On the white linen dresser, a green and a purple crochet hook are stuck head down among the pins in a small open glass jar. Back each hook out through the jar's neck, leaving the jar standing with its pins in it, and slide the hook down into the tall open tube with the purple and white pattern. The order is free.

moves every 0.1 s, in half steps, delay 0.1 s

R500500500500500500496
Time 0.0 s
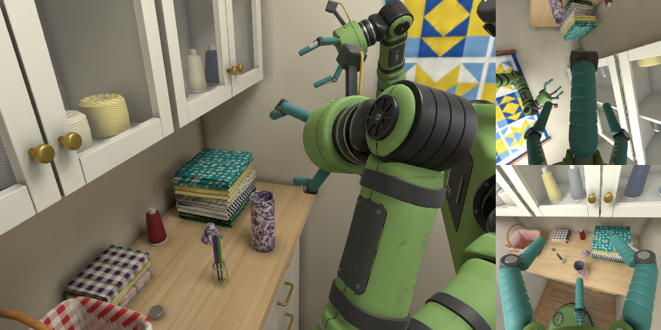C524 R529532468409541504489467594102e603563504 L513543365473537589408518464102e516588296

R494502494 L491504508499502503500
R486508483501502497489 L476510522497504507492
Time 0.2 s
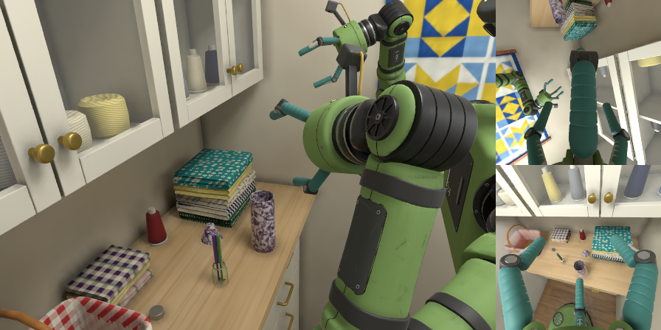C524 R529532468409541504489467594100e603563504 L513543365473537589408518464102e516588296

R472516468502502492500 L451520543494510513500
R460524452502504489491 L428530562490514518491
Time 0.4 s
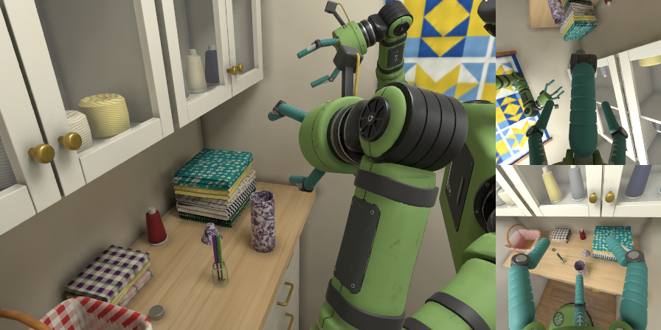C524 R528532467409542504489467594091e601563503 L511544367473537589407515465094e516589296

R448532441501504487500e430472476 L413542575489518524500
R442540432502504485491e431468473 L405552582487520527495
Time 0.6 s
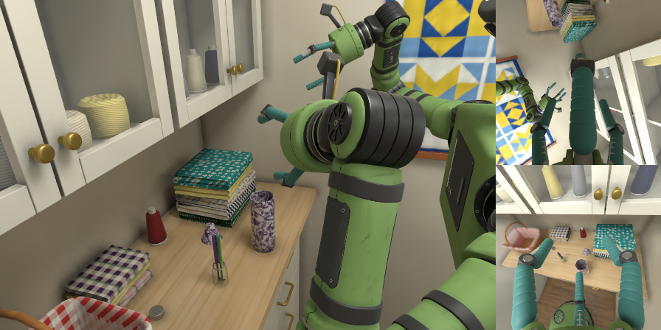C524 R525534463411545505489467594082e597562502 L506546372475538589405510469088e515590299

R440546429502504485500e431470470 L410562581486522533500
R445552428502504485493e436474470 L416570577485524536496
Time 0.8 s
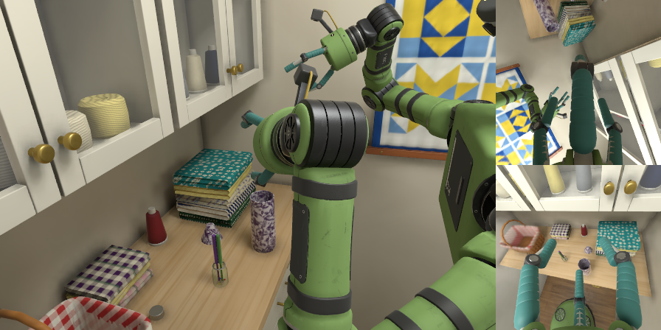C524 R520537457413548506489467594074e591559500 L498551379477540589403501475083e514593303

R446558430502504485500e439476468 L425578569483526537500
R448566434503504486493 L433584559483526537496
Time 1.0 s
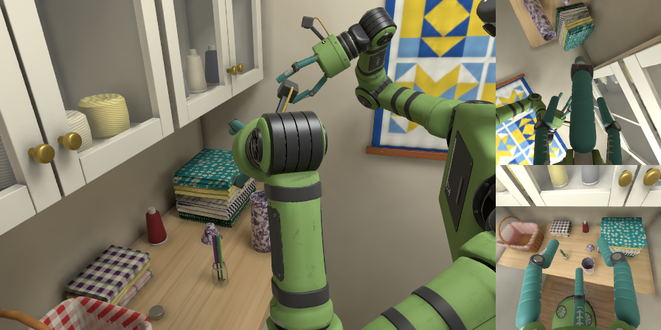C524 R515542452415552508489467594067e585557497 L491556385480541589402491482079e514596308

R447570436501504487500 L442588551484526539500
R450574440501504487494 L450592544484526539497
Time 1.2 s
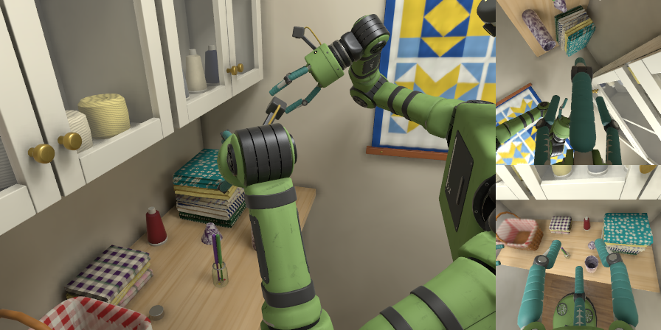C524 R511547446417556509488467594060e580555495 L486563390482544588403480490075e514598310

R453580442501504487500 L459594536484526539500
R458582446501502487495 L464596530483526537500
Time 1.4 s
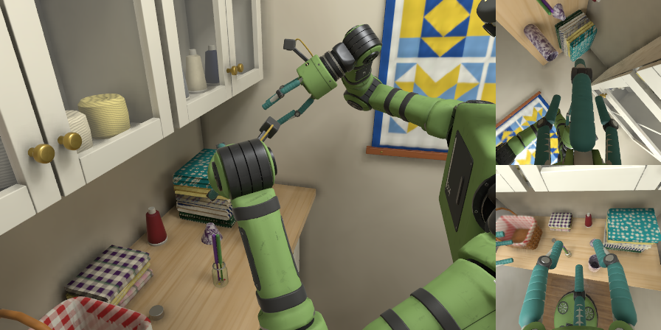C524 R507553441420559511488467594054e575556492 L482570394484546587405469498072e515601312

R460586449502502489500 L473598524483526537500
R463588453501502490496 L477600520482526538495e518530503
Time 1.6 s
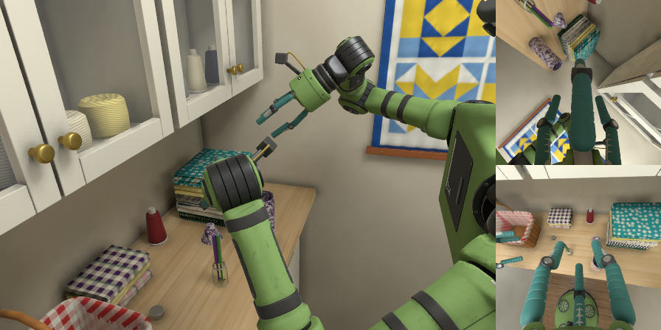C524 R503560437422561511488467594049e570558488 L479578396485548586409460507072e517603312

R464592454502502492500 L482602516482526538500
R465594456502502492496 L486604511482526538500
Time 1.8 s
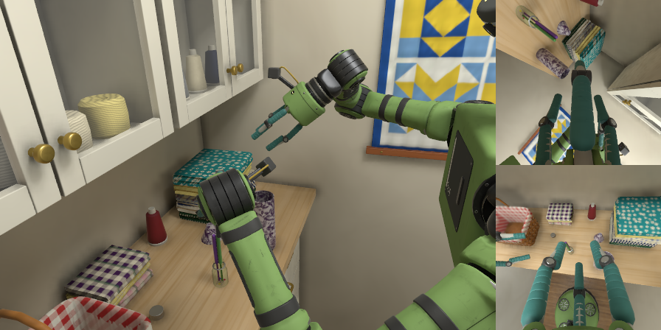C524 R500567433424564512488467594045e567561486 L477586398487551585414451516067e518605312

R467594459502502492500 L489604509483526537500
R470594460501502490495 L492604505483526537495
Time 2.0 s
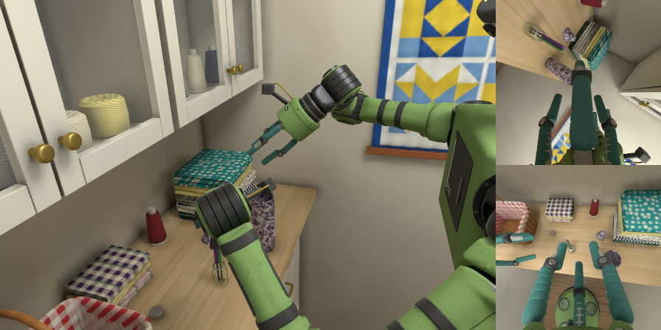C524 R497575430425565513487467594041e564564483 L476595399487554583421443525067e520608312

R470596460499502491500 L492606505483526537500
R470596460500502493496 L492606505483526537500
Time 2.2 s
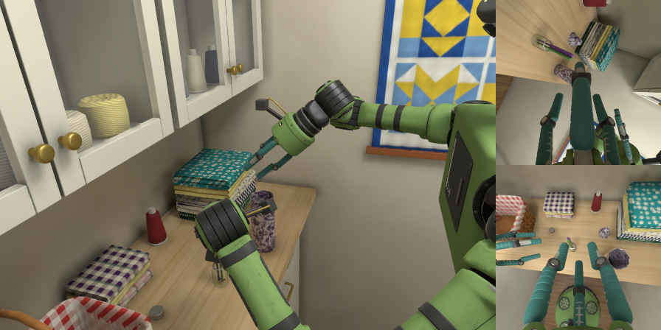C524 R495582426427567514487467594036e561567480 L475603399488557582430437533062e522610311

R468596461500502493500 L493606507483526537497e521522499
R469596463502502492497 L492606505482526538495e520522501
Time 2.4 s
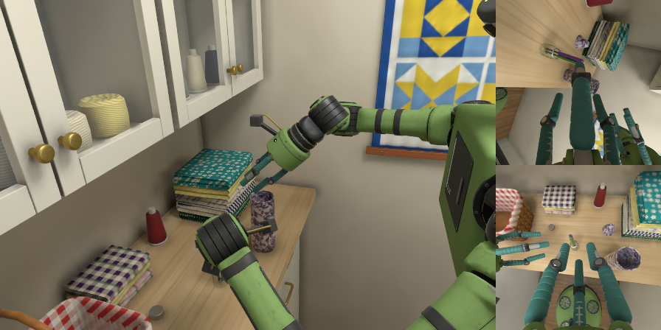C524 R492590423429569514487467594031e559571477 L475612400488559580439432541060e523611310

R466596465502502492500 L492604510482526538500e519522507
R463596469502502492500 L490602511482526538500
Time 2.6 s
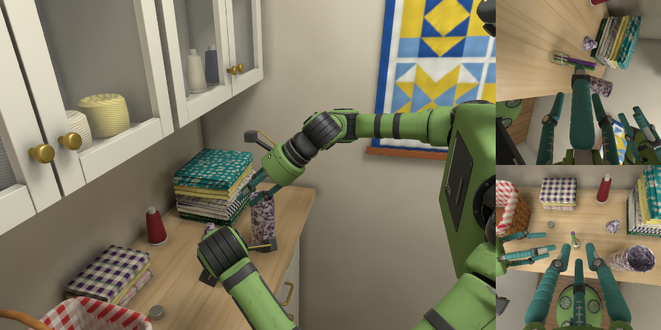C524 R489598420431571515487467594028e557574474 L474621401487562578450428549057e525613310

R459590481501502490500 L489598524482526535500
R454582494501502490500 L487590539484526534500
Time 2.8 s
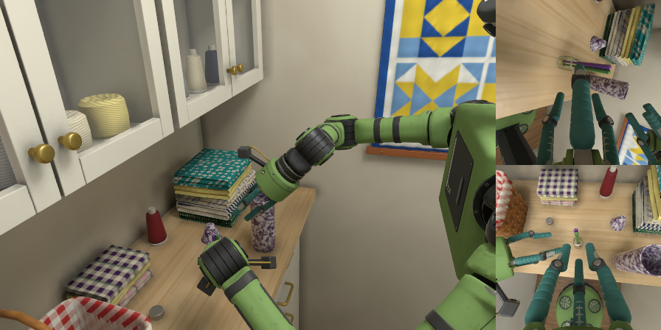C524 R486606418433572516487467593028e555578471 L473629402486564575462426556057e527615311

R456568505500502493500 L486574549484524531500
R462552508501502494500 L488558548488518526500
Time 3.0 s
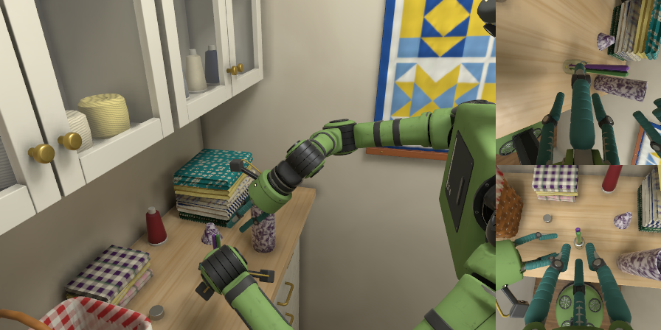C524 R483612417435574517486467593028e554581468 L472636405486566574473426561057e527616313

R475534506 L491538534492512517500
R488516503 L496520517495506510500
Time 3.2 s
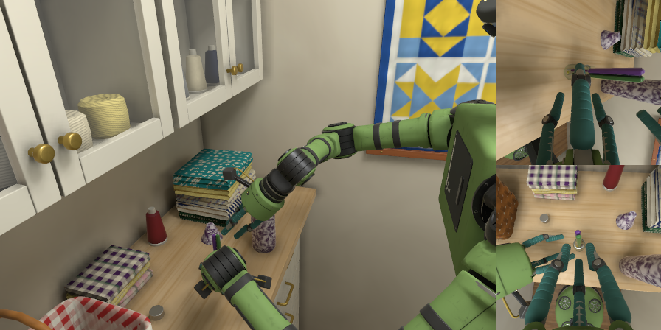C524 R479617418436575517487467593028e554582466 L471641409485568572482427565057e526616316

hold
hold
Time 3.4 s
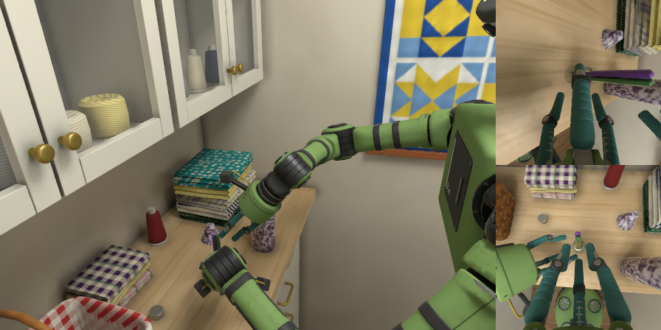C524 R478618418437575518487467593028e554583466 L471643410484568571485427567057e526616318

hold
hold
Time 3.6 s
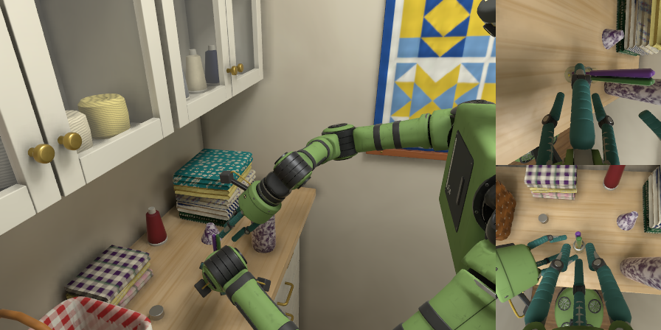C524 R478618418436575518487467593028e554583466 L471642410484568571486427567057e526616318

R492508503 L499508510
R486518504 L497516518
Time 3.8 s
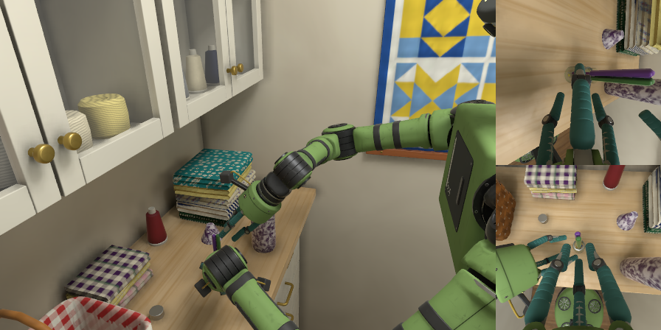C524 R478618418436575517487467593028e554583466 L471643410484568571485427567057e526616318

R479526504 L498522527
R475530506 L495526529
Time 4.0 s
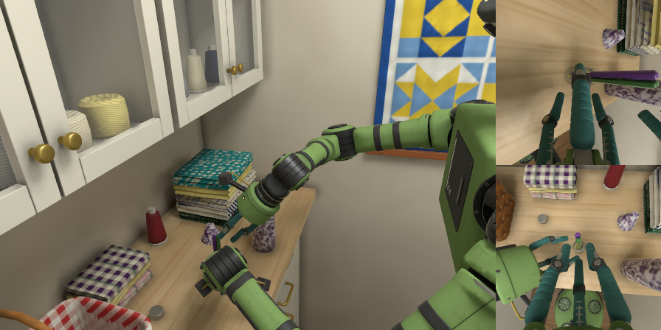C524 R477620418437575518487467593028e554583465 L471644412484568571485427567057e526617319

R475530506500502500500 L495526529
R478526507 L497524525500502500500
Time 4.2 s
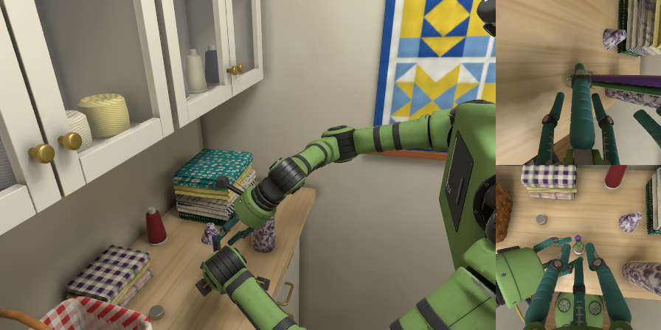C524 R475622419437575518487467593028e553584465 L470646414484568571485427567057e526617321

R486518504 L499516517
L499508510
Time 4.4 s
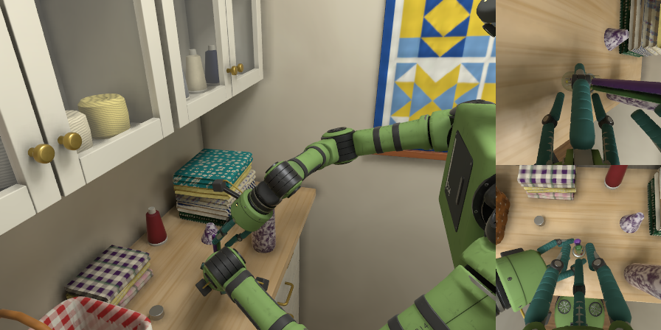C524 R473624419437575518487467594028e553585464 L470648416484568571486427567057e526617323

L499502503
hold
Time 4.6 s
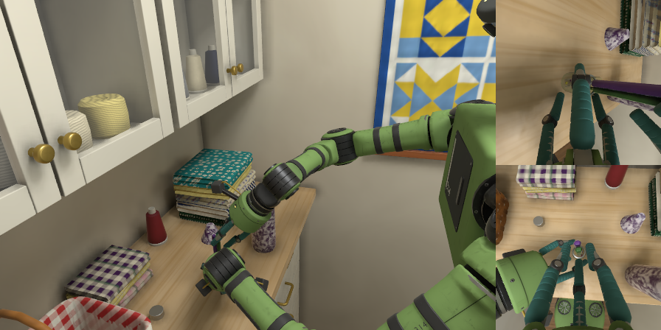C524 R473625420437575518487467594028e553586463 L470649417485568571486427567057e526617324

hold
R500500500500500500478 L500500500500500500472
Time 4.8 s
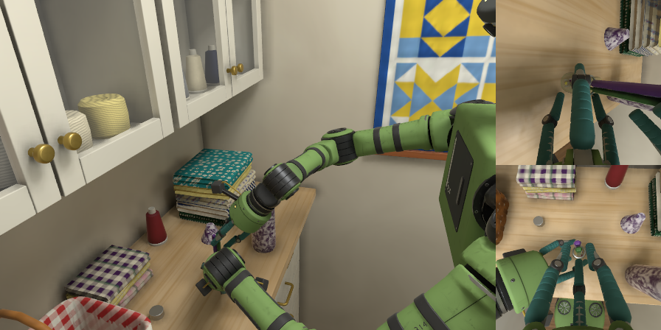C524 R473625420437575518487467594028e553586463 L470649417485568571486427567057e526617325

hold
hold
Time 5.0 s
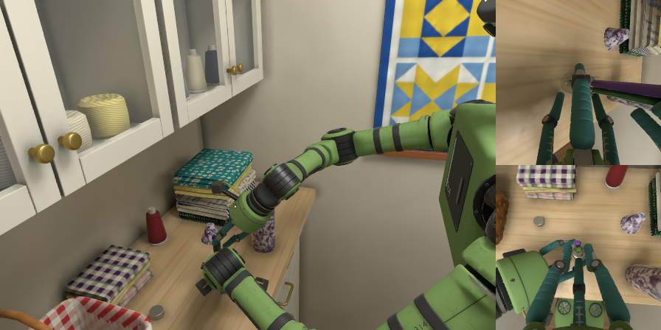C524 R473625420437575518487467594016e553586463 L470649417485568571486427567053e526617325

hold
hold
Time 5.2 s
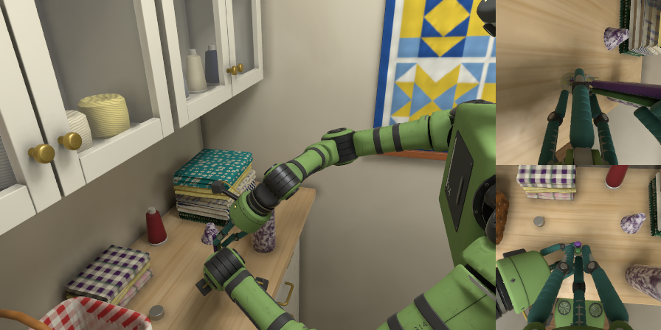C524 R473625420437575518487467594015e553586463 L470648417485568572486427567040e526617325

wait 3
L500504500
R500498500 L499508498
R500496500 L499510498
L499512498
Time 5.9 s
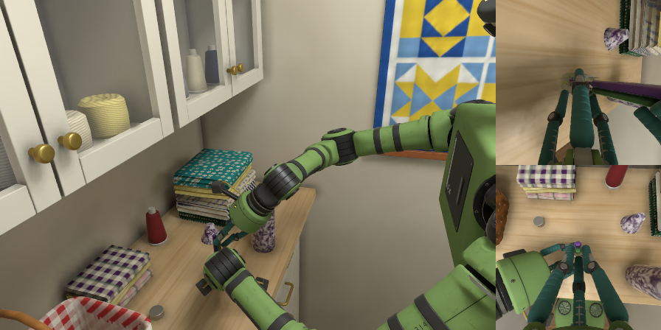C524 R473625420437575518488467594014e553586463 L470648417484568572486427567040e526617325

L499514498
R498494501
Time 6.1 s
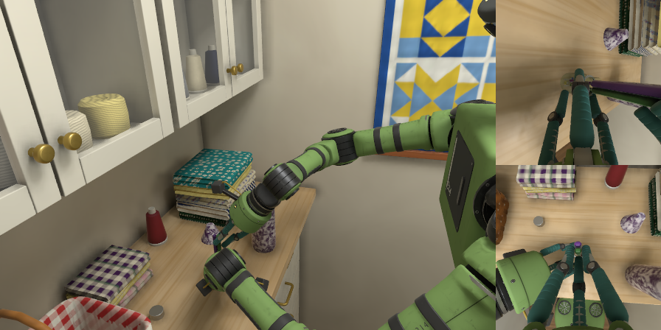C524 R473625419437575518488467594015e553586463 L470649417484568572486426566040e526617324

hold
hold
hold
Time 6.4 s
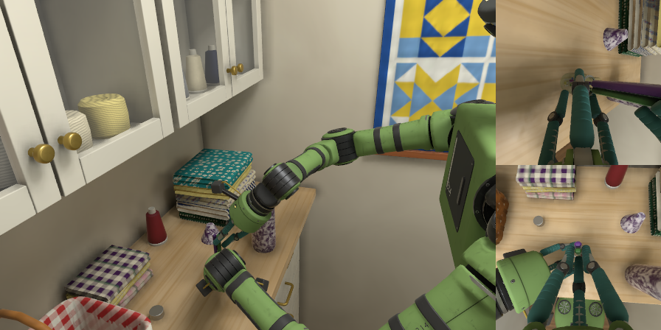C524 R473625420437576518487467594015e553585463 L470649417484567572486426566040e526617324

R500492500 L499516498
hold
R500490500 L499518498
hold
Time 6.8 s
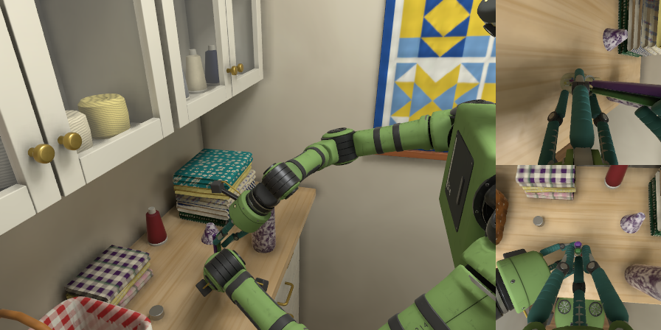C524 R473625420437576518487467594014e553585463 L470649417484567573487426566040e526618324

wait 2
L501520497
R499488498
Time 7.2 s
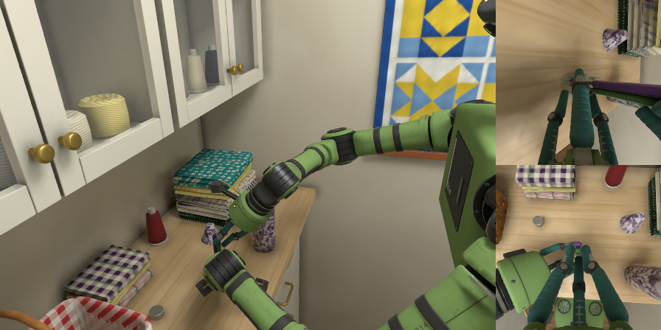C524 R473625420438576518487467594015e553585463 L470649417484567573487426565040e526618324

R499486498 L501522497
hold
R501484497 L502524496
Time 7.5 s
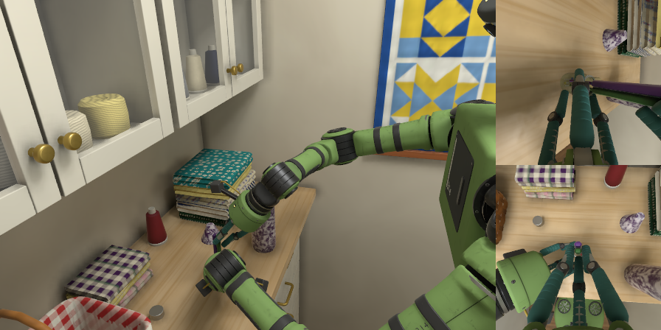C524 R473625420438576519487467594015e553585463 L470649417483567573487425565040e526618324

hold
hold
hold
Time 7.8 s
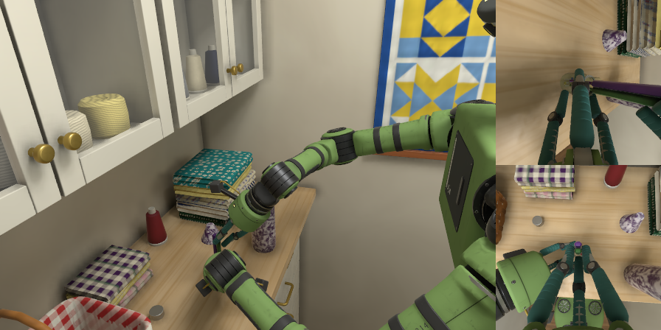C524 R473625420438576519487467594015e553585463 L470649417483566573487425565040e526618324

R499484498 L502526496
R499482498 L502528496
R499478498 L502530496
hold
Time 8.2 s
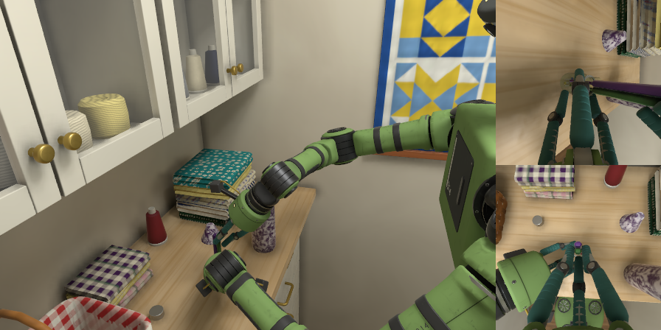C524 R473625420438577519487467594015e553585463 L470649417483566573487425565040e526618324

R499476498
hold
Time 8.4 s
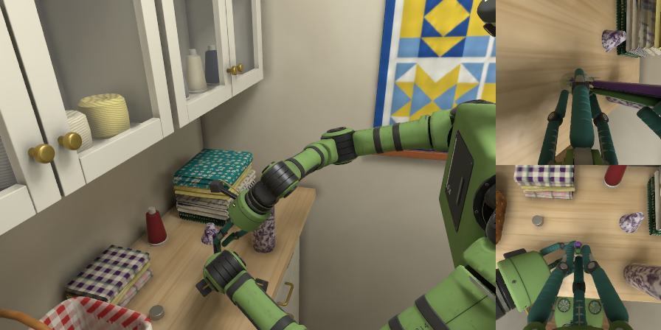C524 R473625420439577519487467594015e553585463 L470649418483566573488425565040e526618324

R501478497499498506500
hold
hold
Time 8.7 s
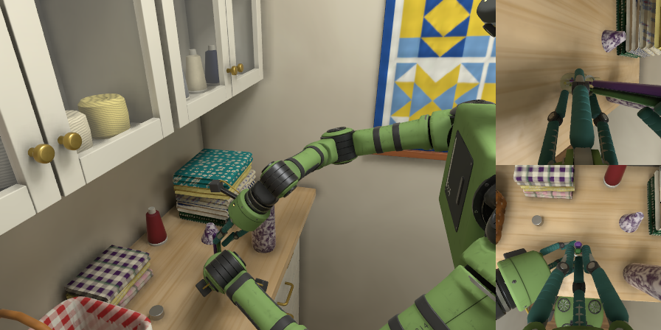C524 R473624420439577519487467594015e553585463 L469649418483566574488425564040e526618324

R500478496
R498476497
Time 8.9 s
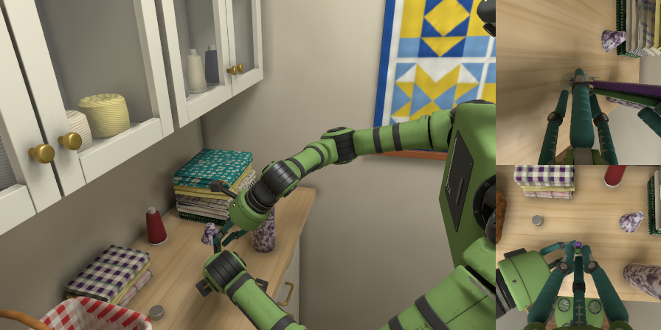C524 R473624420439577519487467594015e553585463 L469649418483566574488425564040e526618324

hold
hold
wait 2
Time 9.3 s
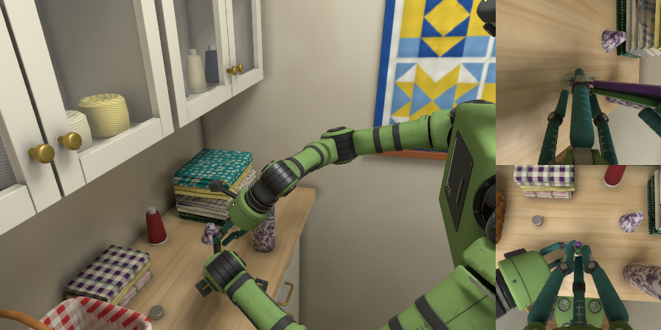C524 R473624420439577519487467594015e553585463 L469649418483566574487425564040e526618324

hold
hold
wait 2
